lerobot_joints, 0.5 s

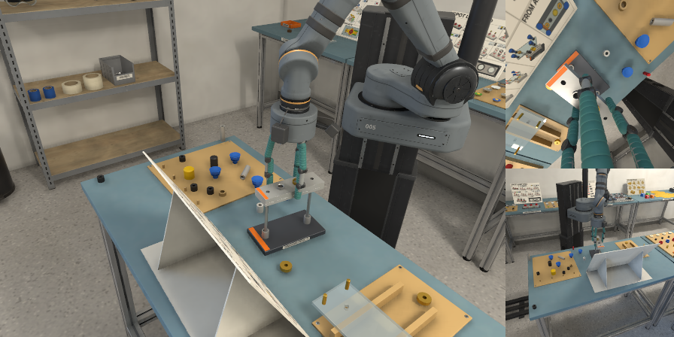R joints -42 104 31 119 -9 35 -30, 332 -179 142, 0 0 -100, -65 -76 0, 71. Torso joints 870. Base. Camera 1089 20 678, -79 -30 -54, -37 93 2
{"j1.pos": -42.4, "j2.pos": 103.7, "j3.pos": 30.5, "j4.pos": 119.3, "j5.pos": -9.1, "j6.pos": 34.8, "j7.pos": -29.6, "grip.pos": 55, "t1.pos": 870.3, "forward.pos": 0.0, "left.pos": 0.0, "turn_left.pos": 0.0}

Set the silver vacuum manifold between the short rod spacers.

{"j1.pos": -42.7, "j2.pos": 104.0, "j3.pos": 32.8, "j4.pos": 119.5, "j5.pos": -8.2, "j6.pos": 31.9, "j7.pos": -29.0, "grip.pos": 47, "t1.pos": 870.4, "forward.pos": 0.0, "left.pos": 0.0, "turn_left.pos": 0.0}
